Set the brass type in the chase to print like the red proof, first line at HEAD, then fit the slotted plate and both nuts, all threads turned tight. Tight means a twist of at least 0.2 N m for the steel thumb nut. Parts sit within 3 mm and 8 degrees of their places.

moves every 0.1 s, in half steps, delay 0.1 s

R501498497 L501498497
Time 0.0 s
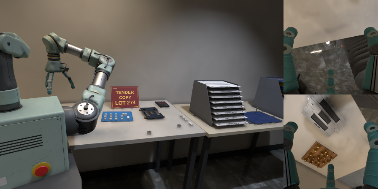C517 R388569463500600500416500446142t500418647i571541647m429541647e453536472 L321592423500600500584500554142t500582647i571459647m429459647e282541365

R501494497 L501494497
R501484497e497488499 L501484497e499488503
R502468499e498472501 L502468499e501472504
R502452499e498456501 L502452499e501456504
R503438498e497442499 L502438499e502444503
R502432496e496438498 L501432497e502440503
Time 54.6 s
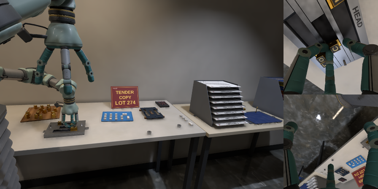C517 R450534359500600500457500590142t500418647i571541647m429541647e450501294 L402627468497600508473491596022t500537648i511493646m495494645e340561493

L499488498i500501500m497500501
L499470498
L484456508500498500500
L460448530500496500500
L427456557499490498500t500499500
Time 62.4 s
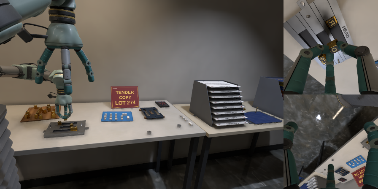C517 R450534359500600500457500590142t500418647i571541647m429541647e450501294 L395616469497600509473490596011t500522649i506494645m494494645e333557495

L517508479
hold
hold
hold
hold
L498518501501502502500
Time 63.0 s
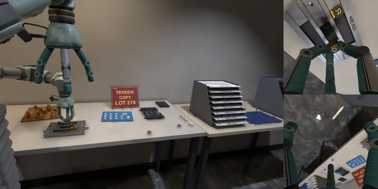C517 R450534359500600500457500590142t500418647i571541647m429541647e450501294 L397617467498600509473490596011t500523649i506494645m494494645e336559494

L497536502
L496546501503502501500
L496540501
L499528498
L499520498
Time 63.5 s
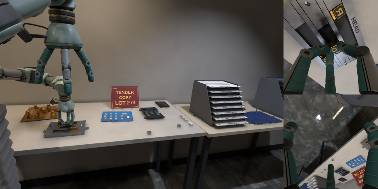C517 R450534359500600500457500590142t500418647i571541647m429541647e450501294 L397624467497599510474489596011t500523649i506494645m494494645e336562494

L501514497
L503510498
hold
hold
hold
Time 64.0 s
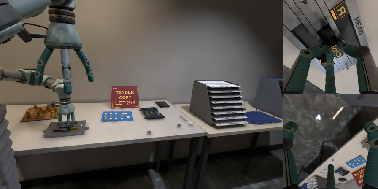C517 R450534359500600500457500590142t500418647i571541647m429541647e450501294 L397627467497599510474489596011t500523649i506494645m494494645e336564493

Lt500512500i504498500m496498500
Lt500512498i507496500m493496500
L499498498t500510496i508495499m492495499
Lt500514498i505496500m493495500
Lt500507501i499500501m496495502
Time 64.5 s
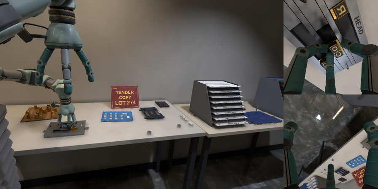C517 R450534359500600500457500590142t500418647i571541647m429541647e450501294 L398627468497599510474489596029t500536646i513490644m488491643e336564493

Lt500503502m499497503
Lt500498502i496502501m506500502
Lt500497501m510501500
Lm510501500
Lt500499500i499501499m510503498
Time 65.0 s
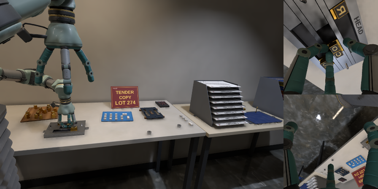C517 R450534359500600500457500590142t500418647i571541647m429541647e450501294 L398627467498599510474489596024t500538648i509492646m494492645e336564493

Lm505503498
Lm499503497
Lt500499499i499500500m495501499
Lt500498499i499501501m494500501
L499488498t500498499i500501501m494499503
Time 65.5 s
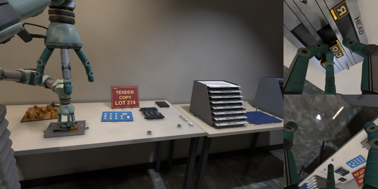C517 R450534359500600500457500590142t500418647i571541647m429541647e450501294 L397627467497599510474489596022t500537648i510492645m494494644e336564493

L499472498
L486456507500504500500m498500501
L464448525498508501500
L433454548498518501500
L402470569497528499500t500499500m501501500
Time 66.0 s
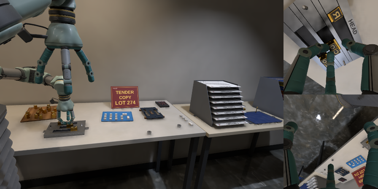C517 R450534359500600500457500590142t500418647i571541647m429541647e450501294 L393621471497599510478490597024t500535647i510493646m489493646e331559495

L380484583497538499500i500501500
L370494593494546499500
L366496595496550501500
L368496597496554501500
L368496594496554501500
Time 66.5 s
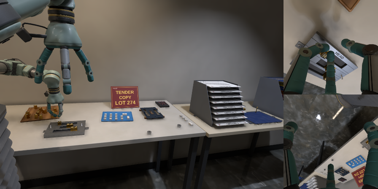C517 R449534360500600500457500590142t500418647i571541647m429541647e450501294 L369619489500600507508493599022t500534647i510494646m490494646e300548494

L368496594494556502500
L368496594494556502500
L368494597497556502500e412452458
L368494597497554502500
L366496595497552502500
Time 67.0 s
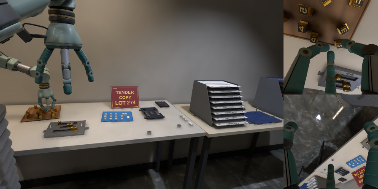C517 R450534360500600500457500590142t500418647i571541647m429541647e450501294 L343619508501600503544497590022t500534647i510494646m490494646e279536486

L373498591497548502500
L382502582497542502500
L400508570499532503500
L422516555499522503500
L447518536501514502500
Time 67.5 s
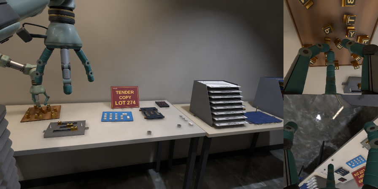C517 R450534360500600500457500590142t500418647i571541647m429541647e450501294 L321620525500600500566500575022t500534647i510494646m490494646e273531481

hold
L489504505
hold
hold
hold
L499508498500502500500
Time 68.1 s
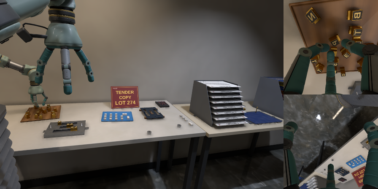C517 R450534359500600500457500590142t500418647i571541647m429541647e450501294 L317622527500600500569500573022t500534647i510494646m490494646e273532482

L498520497500504500500
L498528497
L499530496
L501524497
L499516498
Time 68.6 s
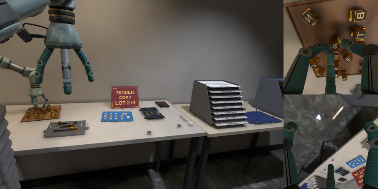C517 R450534360500600500457500590142t500418647i571541647m429541647e450501294 L317628527500600500570500571022t500534647i510494646m490494646e274533483

L499508498
hold
hold
hold
Lt500490500i492505497m507505497
Lt500485500
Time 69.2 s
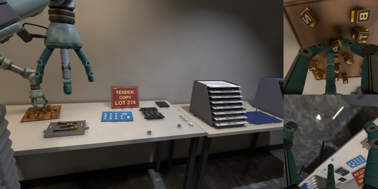C517 R450534360500600500457500590142t500418647i571541647m429541647e450501294 L317629527500600500570500571022t500534647i510494646m490494646e275534483

Lm506504497
Lt500484498i495503497m505503497
Lt500480495i492506494m509506493
Lt500478493i488509491m513509491
Lt500474489i487513489m514512489
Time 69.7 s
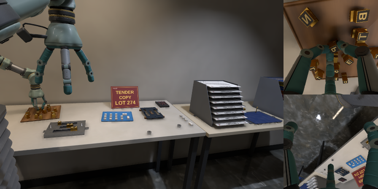C517 R450534359500600500457500590142t500418647i571541647m429541647e450501294 L317629527500600501570500571011t500523649i506493645m494493646e275533483

Lt500473486i488515489m513514489
Li489517489m511517489
Lt500475486i490520488m510519488
hold
hold
hold
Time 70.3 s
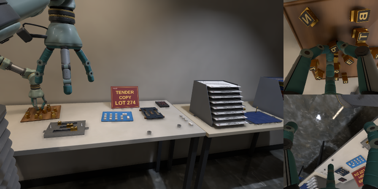C517 R450534360500600500457500590142t500418647i571541647m429541647e450501294 L317629527500600500570500571010t500523648i506495645m494495645e275533483

hold
L499480498
L499458498
L499422498e481484486
L501398497e475480481
L499412496
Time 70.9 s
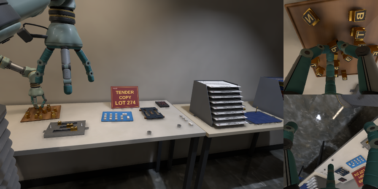C517 R450534360500600500457500590142t500418647i571541647m429541647e450501294 L317622527500600500570500571010t500524648i506495645m494495645e272531481

hold
hold
hold
hold
L501496497
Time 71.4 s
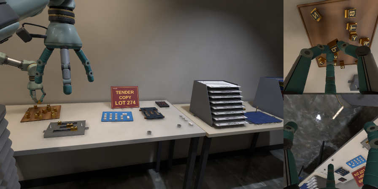C517 R450534359500600500457500590142t500418647i571541647m429541647e450501294 L317614527500600500570500571010t500524648i506495645m494495645e270530480

L513496487500508500500
L538494467502524499500
L570496443501548497500
L602496422502572496500
L622498405502594496500
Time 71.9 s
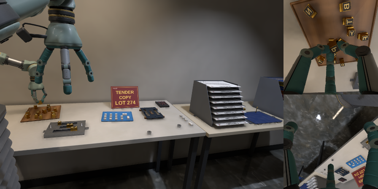C517 R450534360500600500457500590142t500418647i571541647m429541647e450501294 L322614524500600501577499564010t500524648i506495645m494495645e271530480

L634498398502610496500
L636496394501620494500
L636496394500628493500
L634496395498630494500
L634498395498630494500
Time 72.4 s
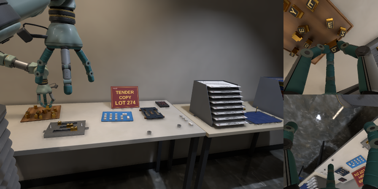C517 R450534360500600500457500590142t500418647i571541647m429541647e450501294 L350614502504600500599496487010t500524648i506495645m494495645e283537488

L637498395497628495500
L637496395497624495500e631578540
L633496400495614496500
L624500404495600496500
L607506418496578498500
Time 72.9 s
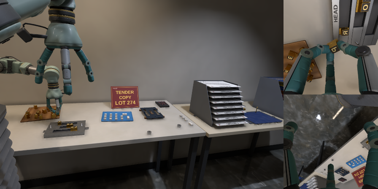C517 R450534360500600500457500590142t500418647i571541647m429541647e450501294 L377614482504600493555492417010t500524648i506495645m494495645e308551495

L583516434498554497500
L555516456499532498500
L528512474
hold
hold
